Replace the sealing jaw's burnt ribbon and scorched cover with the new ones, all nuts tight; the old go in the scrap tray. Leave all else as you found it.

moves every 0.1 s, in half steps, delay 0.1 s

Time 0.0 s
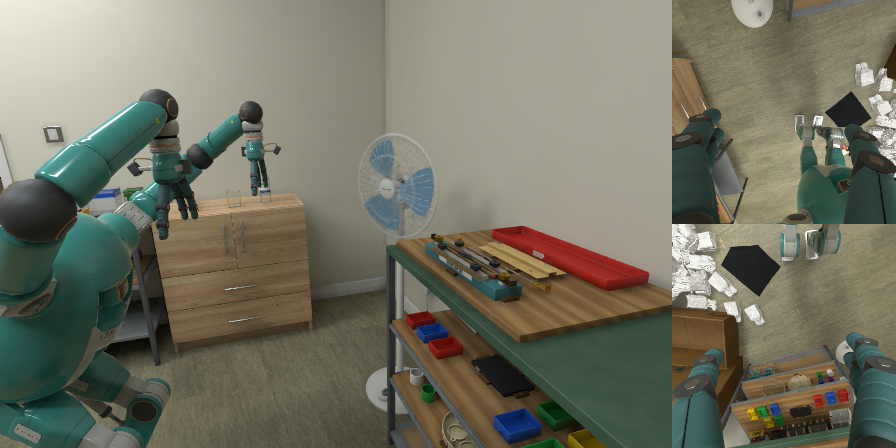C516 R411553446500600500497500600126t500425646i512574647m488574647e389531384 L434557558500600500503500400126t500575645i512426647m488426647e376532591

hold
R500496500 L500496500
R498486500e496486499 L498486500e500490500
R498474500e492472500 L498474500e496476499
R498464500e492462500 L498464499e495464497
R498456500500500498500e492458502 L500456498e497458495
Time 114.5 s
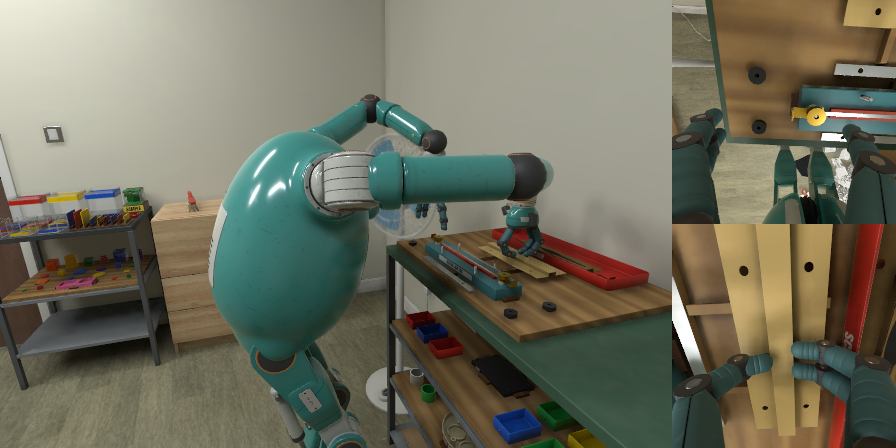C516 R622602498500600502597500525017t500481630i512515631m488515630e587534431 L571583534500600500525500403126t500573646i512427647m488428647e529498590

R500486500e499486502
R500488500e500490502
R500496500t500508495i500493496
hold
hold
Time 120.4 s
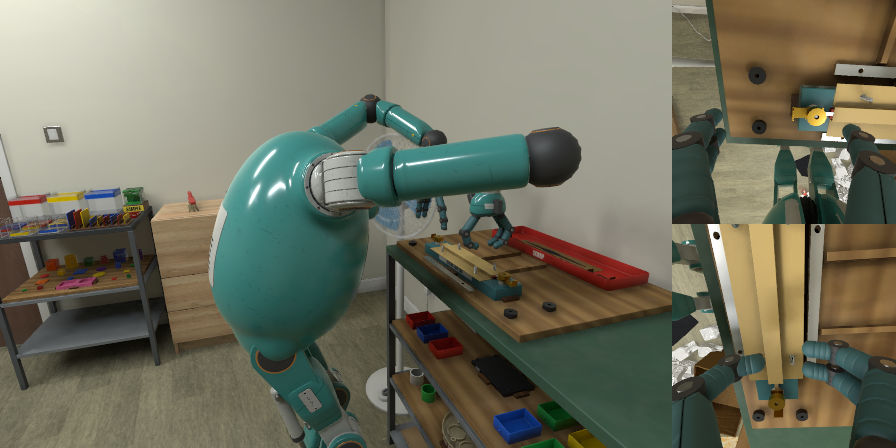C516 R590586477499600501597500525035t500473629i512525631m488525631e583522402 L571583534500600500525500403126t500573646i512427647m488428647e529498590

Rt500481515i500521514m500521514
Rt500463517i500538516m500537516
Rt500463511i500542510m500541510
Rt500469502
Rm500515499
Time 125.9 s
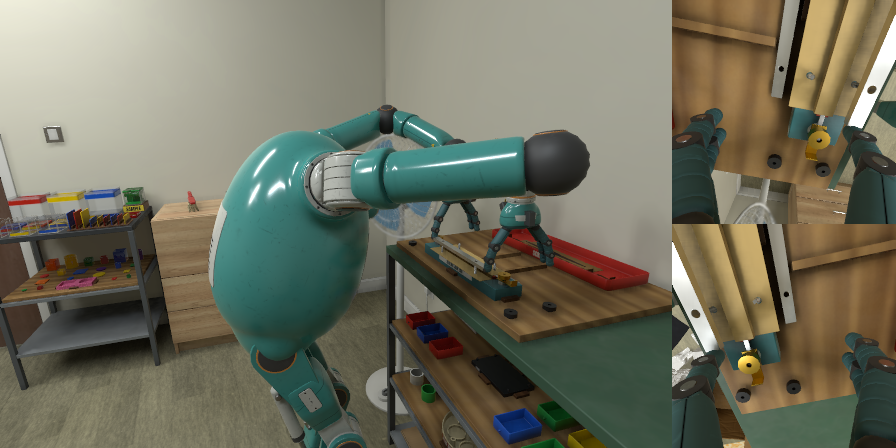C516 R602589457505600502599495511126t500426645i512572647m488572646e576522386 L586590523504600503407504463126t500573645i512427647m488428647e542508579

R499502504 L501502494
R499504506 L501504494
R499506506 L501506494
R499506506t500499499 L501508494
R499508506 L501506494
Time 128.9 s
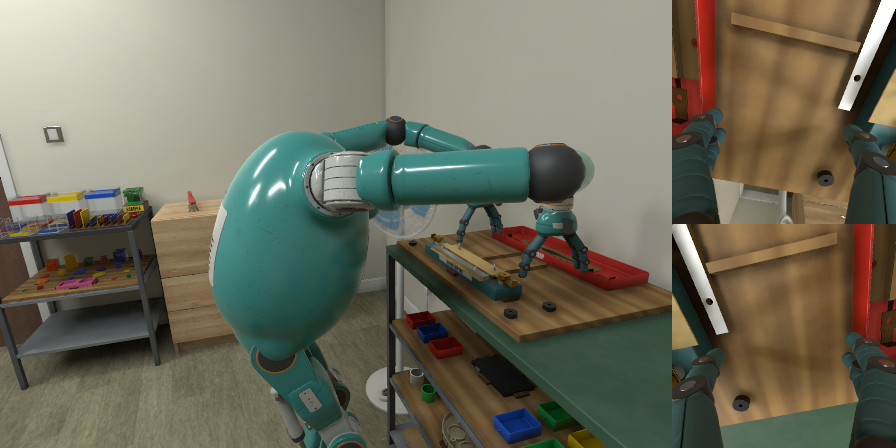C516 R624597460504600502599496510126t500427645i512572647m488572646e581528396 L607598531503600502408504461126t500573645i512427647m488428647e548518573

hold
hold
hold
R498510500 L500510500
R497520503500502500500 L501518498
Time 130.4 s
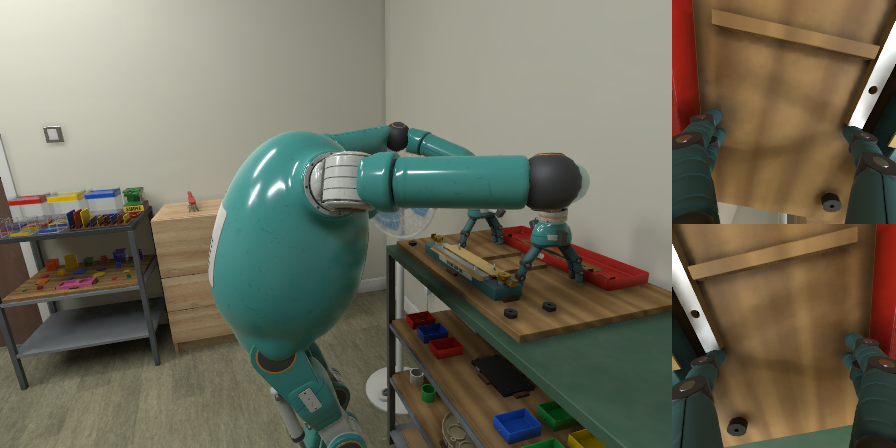C516 R623602462504600502599496510126t500427645i512572647m488572646e582531399 L607604529504600503408504462126t500573645i512427647m488428647e549522570

Rt500499500
hold
R498500507
R498496507 L501496496t500500501
R499492506t500499500 L501490496
R499480506 L501478496
R497466505 L501466494
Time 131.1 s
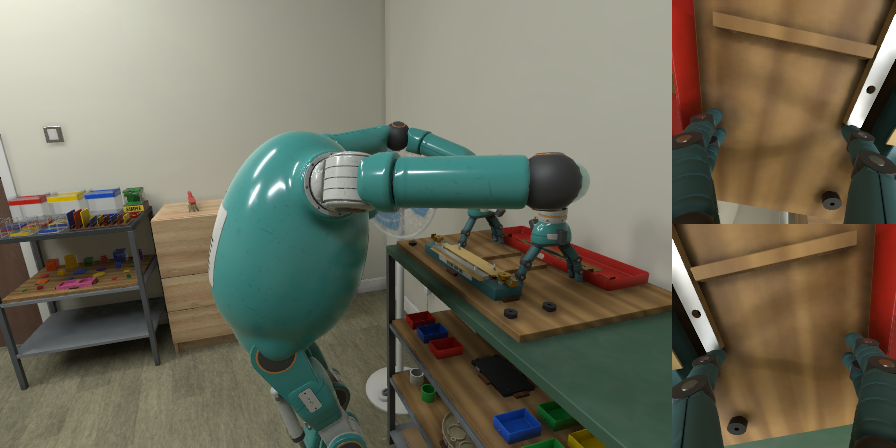C516 R624601463504600502599496510126t500427646i512572647m488572646e582530398 L608602529504600503407505462126t500572647i512427647m488428647e549520571

R497458505e498472499 L499458494t500502499
R495454503 L496456493
R486456503 L488458493
R480462501t500498499 L479462491t500503499
R473472498 L474472488
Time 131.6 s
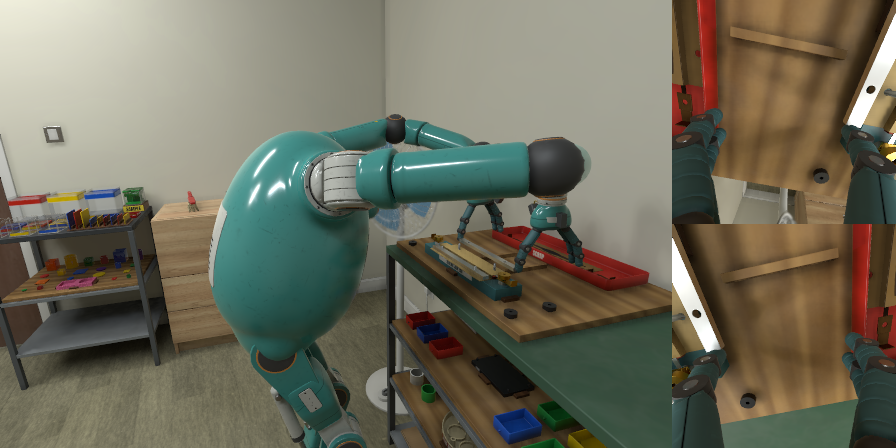C516 R621590462505600502599495510126t500427646i512572647m488572646e581524396 L605591528504600503408505462126t500572646i512427647m488428647e547514573

R469484499 L472484486t500502499
R473494500 L475494490t500502499
R480500501 L481498490t500502498
R486502503502502501500 L490502492t500502498
R493500504
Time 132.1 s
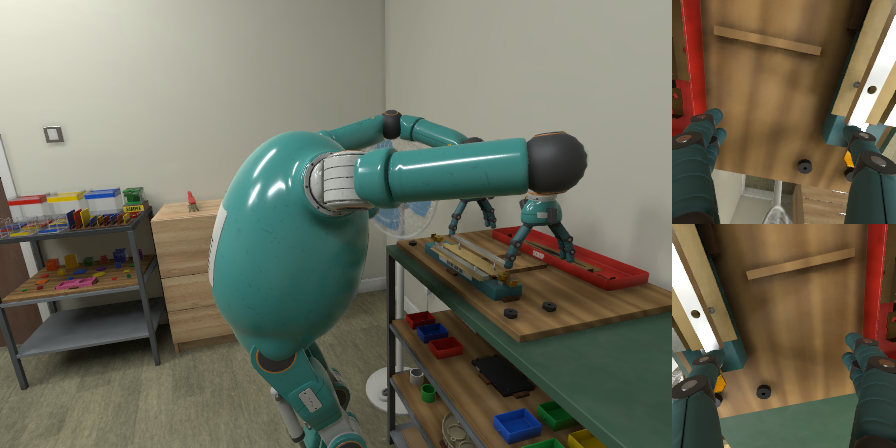C516 R615589461505600502599495511126t500427646i512572647m488572646e579523393 L599590527504600503407505463126t500573645i512427647m488428647e545512575

R497500505t500498499 L499500494
hold
Lt500501500
L501498496
hold
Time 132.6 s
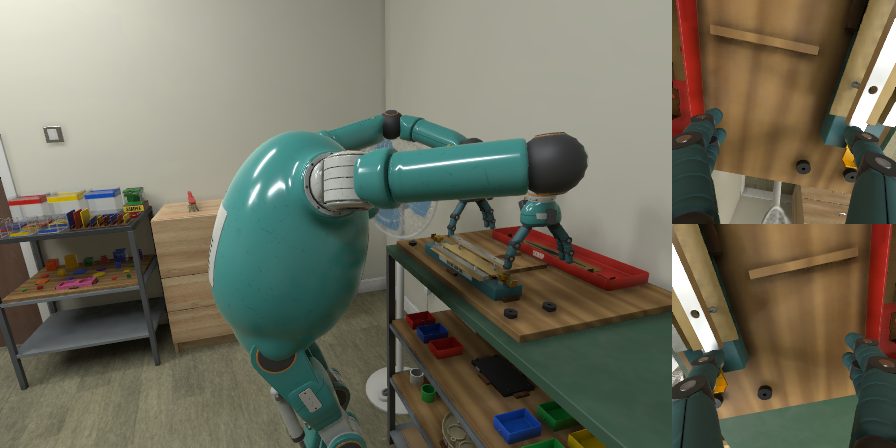C516 R615589461505600502599495511126t500427645i512572647m488572646e579523392 L599590526504600503407505463126t500573645i512427647m488428647e545512575

L501500496t500501500
R499500506 L503502495
R499502506 L503504495t500501500
R499504506 L501504496e503498495
R499506506 L501506496e501496496
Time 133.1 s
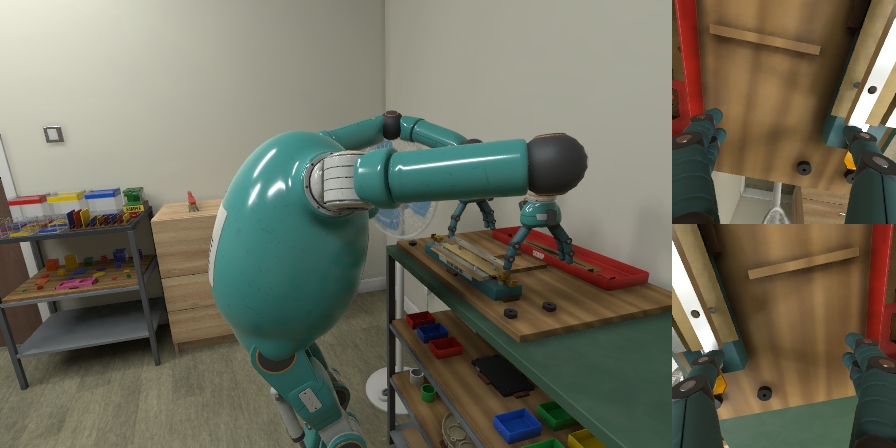C516 R615590461504600502599495511126t500426645i512572647m488572646e579524393 L599591527504600503407505462126t500573645i512427647m488428647e545512575

R499506504 L501506494
R499502504t500499499
L501502496
Rt500499500
Rt500499500
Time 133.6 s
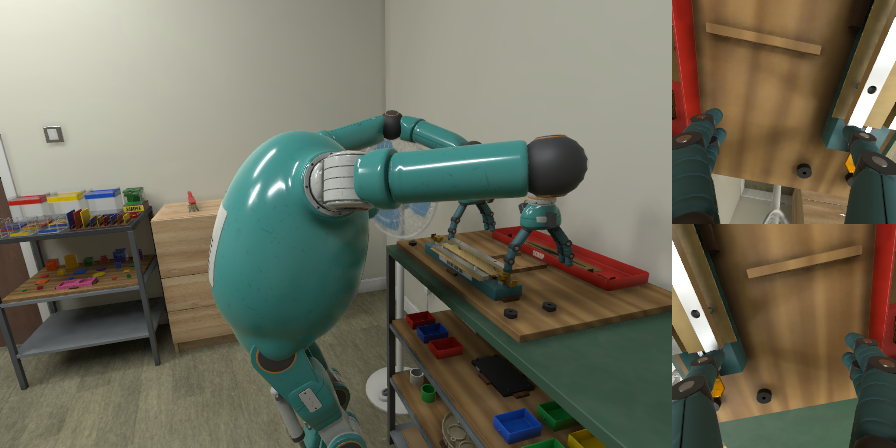C516 R615591461504600502599495511126t500427645i512572647m488572646e579524393 L599592527504600503407505462126t500573645i512427647m488428647e545512575

R499500506
R499506506 L501506496
R498516507 L501516496
R499516504 L501518496
R499512504 L501512494
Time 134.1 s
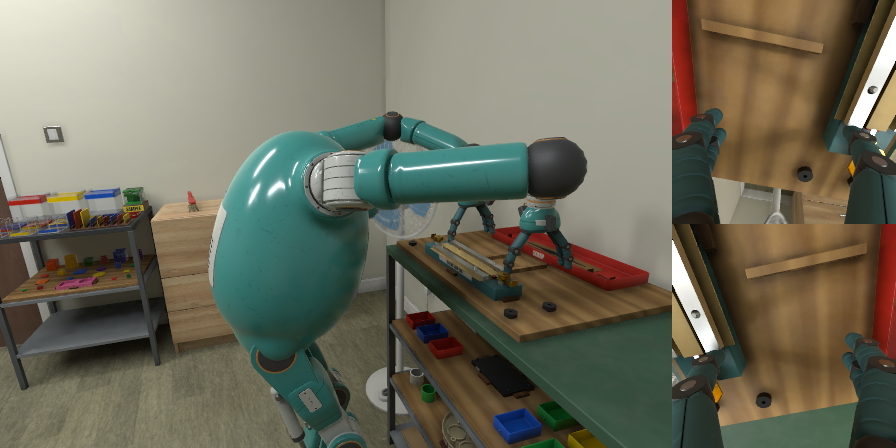C516 R615593461504600502599495511126t500427645i512572647m488572646e580525393 L599594527504600503407505463126t500573645i512427647m488428647e546513575

R499506504
hold
L501500496
hold
Rt500501500i500498500m500498500 Lt500499500i500501500m500501500
R501498498t500510500i500490500m500489500 L500498502t500490500i500509499m500509499
R503498489t500512500i500488500m500488500 L497498511t500488500i500511499m500511499
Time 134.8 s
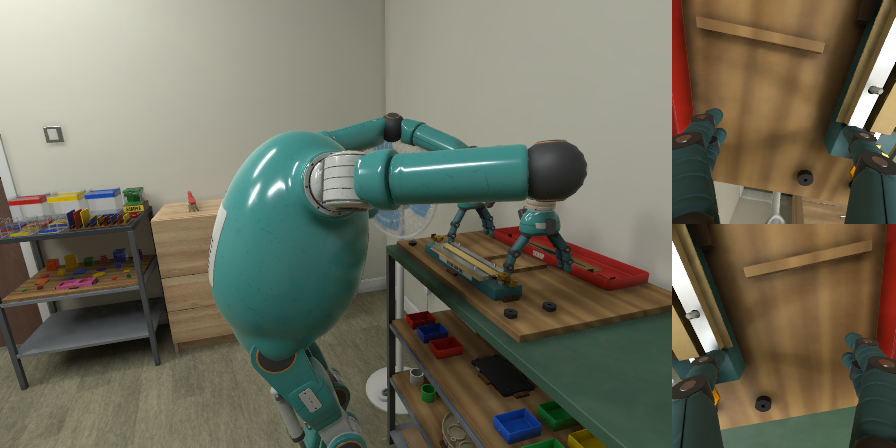C516 R615594460504600502599496511123t500429646i512569647m488569647e580526392 L599595527504600502407504462124t500571646i512430647m488431647e546514575

R505484486t500512500i500489500m500488500 L497484513500490500500t500488500i500510499m500510499
R502464493t500508500i500489500m500488500 L498464509500482500500t500492500i500511500m500511500
R494462493t500506500i500489500m500488500 L493462504498480500500t500494500i500512500m500512500
R486478485499500502500t500505500i500489500m500488500 L481480507498480500500t500495500i500513500m500513500
R478494477t500506500i500489500m500488500 L469494510498480500500t500495500i500512500m500512500
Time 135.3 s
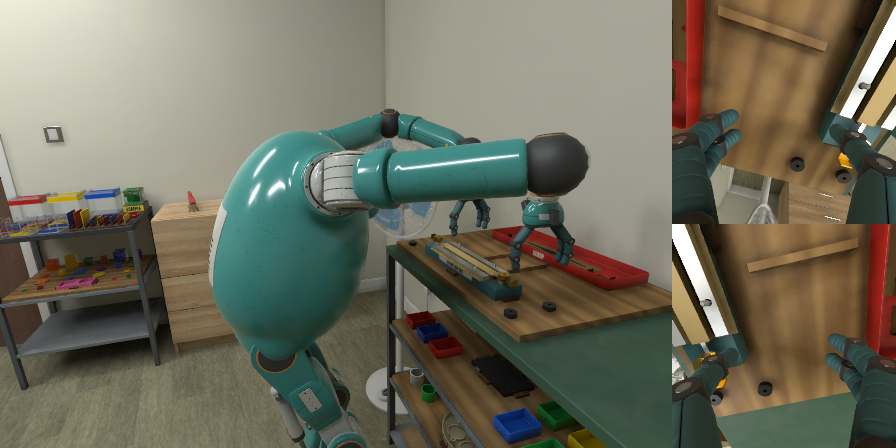C516 R614588457504600502599496510090t500443646i512551647m488549647e578523389 L597589529504600502414504449091t500557646i512448647m488449646e543510578

R472498470t500507500i500489500m500488500 L462498513499480502500t500493500i500512500m500512500
R469500464t500508500i500489500m500488500 L456498515500480502500t500492500i500512500m500512500
R466500463t500509500i500488500m500488500 L454500515500480500500t500491500i500512500m500512500
R464500463500500502500t500509500i500488500m500489500 L454500515498480500500t500491500i500512500m500512500e474482527
R464500463t500509500i500489500m500495500 L452500516499480502500t500491500i500510500m500505500
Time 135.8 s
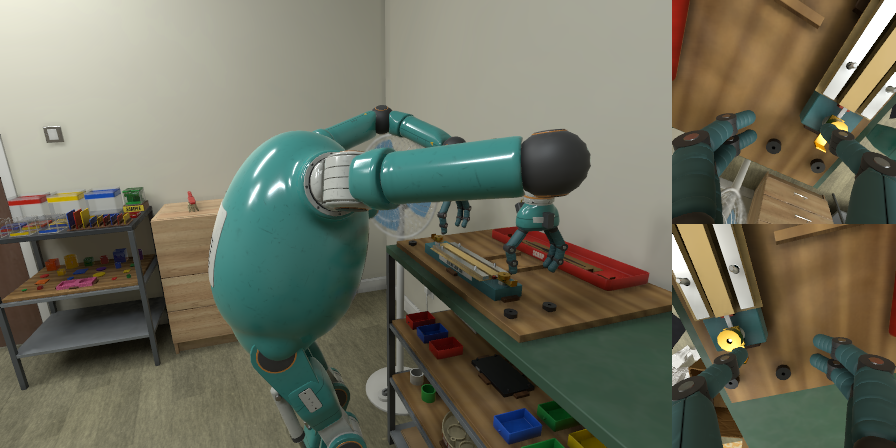C516 R605588448503600502599496510062t500455646i512535647m488533647e571521379 L585589533503600501425503434063t500546646i512465647m488466647e537507586

R466500463t500509500i500495500m500495500 L452500516500480502500t500491500i500505500m500505500
R466500463499500502500t500511500i500496500 L452502516500480500500t500489500i500504500m500503500
R466500463m500499500 L454500515498480500500t500489500i500502500
R464500463t500511498i500489498m500490498 L452500516499480502500t500494499i500507499m500506499
R464500463500500502500t500504500i500499500m500499500 L452500516499480502500t500499500i500501500m500501500
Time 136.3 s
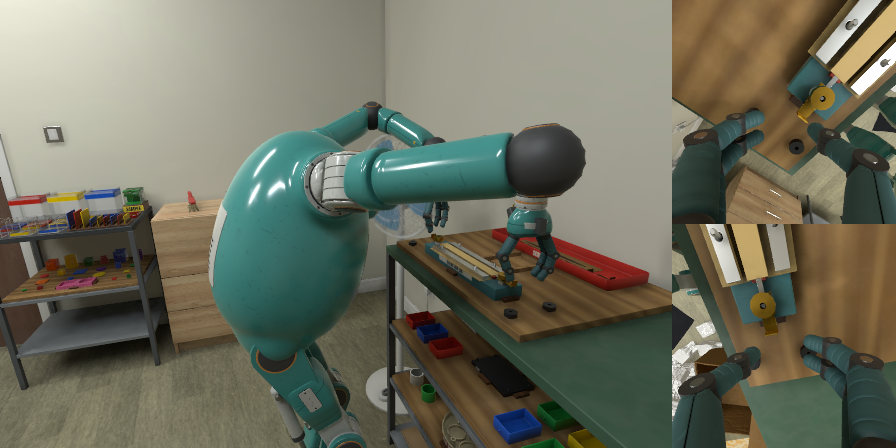C516 R596588437503600502599497510042t500468646i512527647m488528647e563518369 L571589537502600501440502420043t500532646i512472646m488472646e529504593

R466500463t500503500i500501500 L454500515500480502500t500498500i500499500
R466502463 L454502515500480502500
R466506463499500502500 L454506515499480502500t500497500
R472514470 L462514513498480500500e479494513
R480524478m500501500 L473526509500480500500e492504508
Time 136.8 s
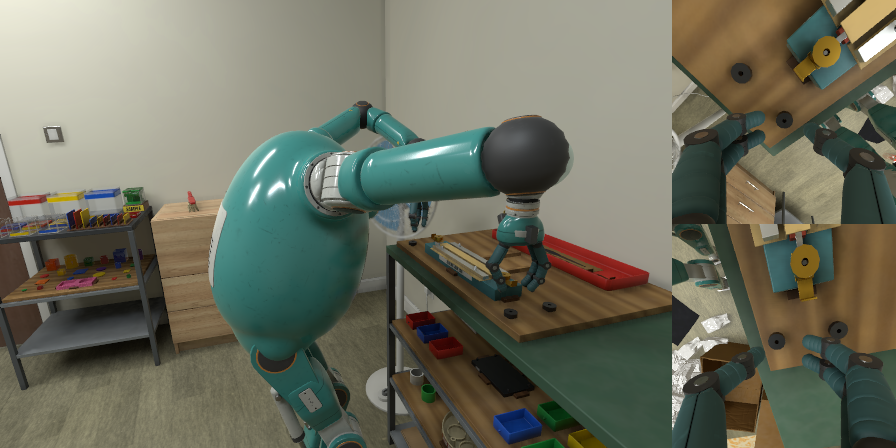C516 R588589428501600501599498510039t500471646i512528647m488527647e554516362 L560590541501600500454500411041t500530646i512472646m488472647e523503598

R488530486 L487530505500480502500e503512503
R497530497500500502500e502504501 L497530503499480502500
R500526500e507502504 L500524500499480502500
R500518502 L502518500500482500500
R500512500 L500512500500486500500
